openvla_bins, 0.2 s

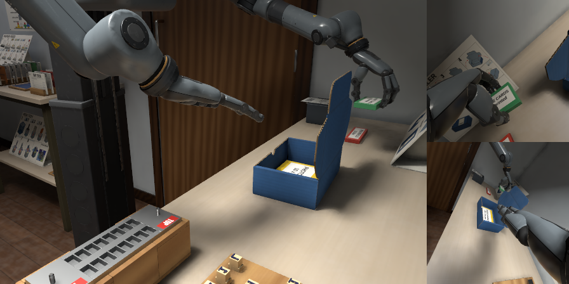R -17 -3 605, 15 89 42, 85 -34 41, 28, tips 58 103 74, 33 142 96, 6 153 101, -22 144 97. L 433 -116 943, 1 94 34, -76 -22 62, 53, tips 17 -12 124, 27 -81 125, 6 -82 124, -16 -82 121. Base. Camera 376, -1 -94 -34

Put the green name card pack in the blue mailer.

128 128 128 128 128 128 76 128 128 128 128 128 128 128 128 128 128 128 128 121 127 133 128 136 132 102 128 128 128 128 128 128 128 128 128 128 128 128 128 128 128
